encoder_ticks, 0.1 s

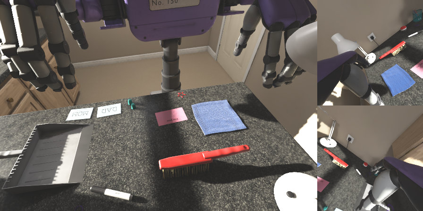R joints 113 59 -70 118 83 -98 57, 665 -378 1241, 0 0 -100, 100 0 0, 168, tips 26 -18 216, 37 182 218, 7 183 219, -22 184 213, -49 181 180. L joints 108 38 -76 125 73 -99 83, 644 161 1133, 0 0 -100, -100 0 0, 168, tips 26 19 216, 37 -182 218, 7 -183 219, -22 -184 213, -49 -181 180. Torso joints 394. Camera 1068 -201 1423, -71 5 -70, 14 99 -7
3333,2725,1251,3396,2991,937,2695,168,26,-18,216,37,182,218,7,183,219,-22,184,213,-49,181,180,3271,2484,1182,3471,2879,916,2993,168,26,19,216,37,-182,218,7,-183,219,-22,-184,213,-49,-181,180,394

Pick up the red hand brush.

3332,2725,1252,3396,2992,937,2695,168,26,-17,216,37,181,218,7,182,219,-22,183,213,-49,180,180,3271,2484,1182,3470,2879,917,2991,168,26,19,216,37,-182,218,7,-183,219,-22,-184,213,-49,-181,180,394
